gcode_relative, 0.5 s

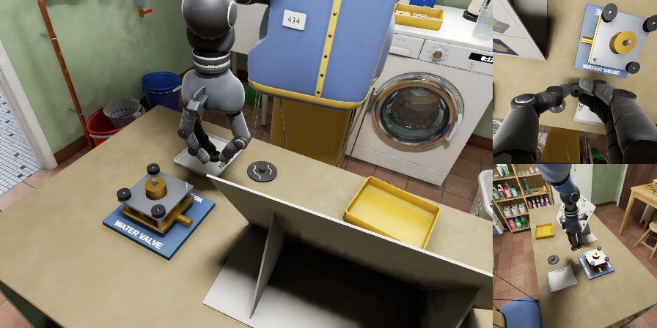R 634 -69 134, 0 0 -100, 0 -100 0, 14, tips 0 -19 176, 15 17 178, -15 18 178. Camera 1090 160 552, -71 -25 -66, -36 93 3

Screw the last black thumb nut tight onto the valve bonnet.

G91 G1 X45.4 Y-34.9 Z-6.0 A-0.2 B-0.2 C38.5 S0.0
